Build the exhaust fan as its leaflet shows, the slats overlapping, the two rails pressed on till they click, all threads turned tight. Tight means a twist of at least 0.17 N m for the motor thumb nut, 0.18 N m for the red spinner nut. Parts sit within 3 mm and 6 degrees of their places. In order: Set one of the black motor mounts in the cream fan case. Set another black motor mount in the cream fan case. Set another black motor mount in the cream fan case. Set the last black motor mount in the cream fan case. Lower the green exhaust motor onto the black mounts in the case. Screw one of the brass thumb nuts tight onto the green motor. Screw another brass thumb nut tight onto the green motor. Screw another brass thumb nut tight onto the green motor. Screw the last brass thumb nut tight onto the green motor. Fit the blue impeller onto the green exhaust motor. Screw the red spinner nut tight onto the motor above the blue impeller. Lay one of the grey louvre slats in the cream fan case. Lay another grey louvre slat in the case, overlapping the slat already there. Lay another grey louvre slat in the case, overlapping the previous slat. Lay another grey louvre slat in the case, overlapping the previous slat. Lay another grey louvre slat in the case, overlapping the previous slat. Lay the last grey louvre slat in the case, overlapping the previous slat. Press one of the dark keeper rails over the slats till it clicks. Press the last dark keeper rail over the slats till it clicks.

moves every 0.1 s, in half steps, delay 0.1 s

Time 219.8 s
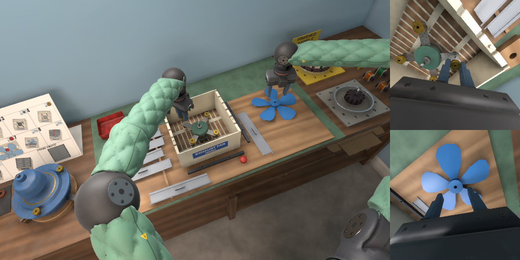C554 R569701433500600500600500503058e676619369 L466696406500600500424500565022e447605284

L499506497
hold
hold
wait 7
L500498496
L501500494
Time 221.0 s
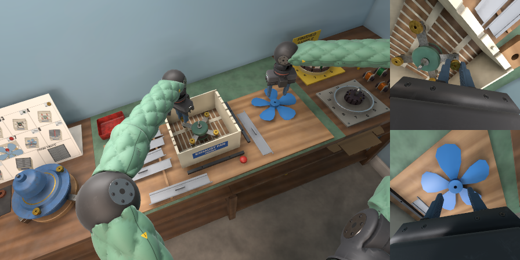C554 R569701433500600500600500503058e676619369 L465698406500600500424500565022e447606284

L501504494
L500504496
L500506496
L500506496
L499506497
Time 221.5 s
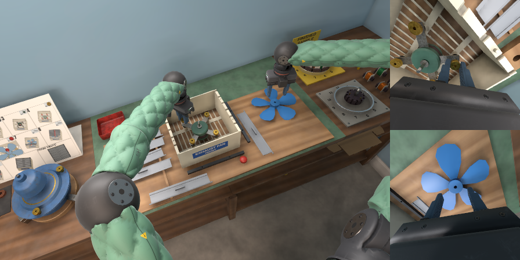C554 R569701433500600500600500503058e676619369 L465700406500600500424500565022e446607284

L499506497
L502506496
L502506496
L501506498
L499508497
